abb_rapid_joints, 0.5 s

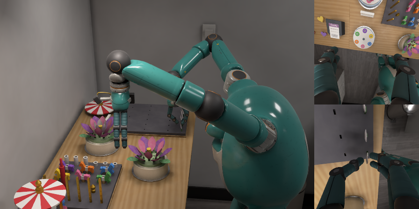R joints 107 101 -109 131 -79 74 51, 289 -351 80, -15 1 -99, -98 10 15, 13, tips 0 -15 145, 12 14 146, -12 15 146. L joints 141 67 -109 52 -60 114 -79, 489 375 440, 0 1 -100, 0 -100 -1, 126, tips 0 75 145, 12 -74 147, -12 -74 147. Torso joints 474. Base. Camera 344 1600 1148, 2 -89 -45, -100 -2 -2
T_ROB_R: MoveAbsJ [107.1,101.5,-108.7,131.3,-78.7,73.7,50.9], vmax, fine, tool0;
T_ROB_R: g_MoveTo 12.7;
T_ROB_R: Set_thumb [0.0,-14.9,144.8];
T_ROB_R: Set_index [11.5,14.5,146.2];
T_ROB_R: Set_middle [-11.5,15.2,146.2];
T_ROB_L: MoveAbsJ [141.0,67.3,-109.2,52.3,-59.6,113.9,-78.7], vmax, fine, tool0;
T_ROB_L: g_MoveTo 126.1;
T_ROB_L: Set_thumb [0.0,75.1,145.4];
T_ROB_L: Set_index [11.5,-74.1,146.5];
T_ROB_L: Set_middle [-11.5,-74.1,146.5];
Set_torso [474.0];
Set_base [0.0,0.0,0.0];

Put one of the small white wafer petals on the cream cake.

T_ROB_R: MoveAbsJ [106.8,101.5,-108.8,131.4,-79.1,73.4,51.0], vmax, fine, tool0;
T_ROB_R: g_MoveTo 2.1;
T_ROB_R: Set_thumb [0.0,-10.1,145.5];
T_ROB_R: Set_index [11.5,8.4,147.0];
T_ROB_R: Set_middle [-11.5,10.2,146.9];
Set_base [0.0,0.2,0.0];
